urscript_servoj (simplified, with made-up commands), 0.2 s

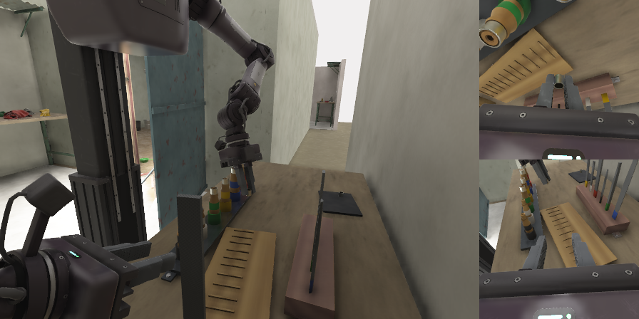R joints 31 75 -97 83 2 59 29, 305 -295 161, 16 91 -37, 98 -18 0, 38. L joints 48 43 -107 112 -21 -49 -90, 324 64 118, 32 -21 -92, 56 83 0, 15. Torso joints 930. Base. Camera 505 -512 379, -33 90 -28, 94 34 2
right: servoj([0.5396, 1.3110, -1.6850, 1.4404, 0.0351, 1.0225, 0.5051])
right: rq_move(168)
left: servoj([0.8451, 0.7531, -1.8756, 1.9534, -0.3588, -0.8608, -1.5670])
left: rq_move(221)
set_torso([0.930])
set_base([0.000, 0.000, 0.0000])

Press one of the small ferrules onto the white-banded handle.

left: servoj([0.8067, 0.6784, -1.9122, 2.0061, -0.3203, -0.9742, -1.5749])
left: rq_move(255)
